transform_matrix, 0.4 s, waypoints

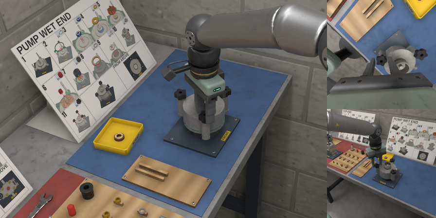R 472 -187 981, 0 0 -100, 83 -56 0, 37. Camera 71 607 1714, 43 -65 -62, -87 -49 -8
matrix: 0.563 0.827 0.003 0.472 0.827 -0.563 0.001 -0.187 0.003 0.002 -1.000 0.981; gripper: 0.037

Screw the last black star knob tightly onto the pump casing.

matrix: 0.005 1.000 0.001 0.472 1.000 -0.005 0.003 -0.187 0.003 0.001 -1.000 0.981
